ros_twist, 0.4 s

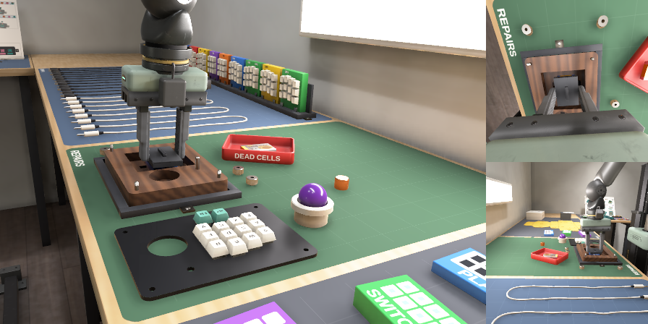R 274 -404 36, 5 5 -100, 2 -100 -5, 43. Base. Camera -315 -247 235, 84 -42 -34, -43 -90 3

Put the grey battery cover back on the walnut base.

twist: {linear: {x: 0.005, y: 0.004, z: -0.018}, angular: {x: 0.00, y: 0.00, z: 0.01}}
gripper: {position: 0.033}
cmd_vel: {linear: {x: 0.000, y: 0.000}, angular: {z: 0.000}}
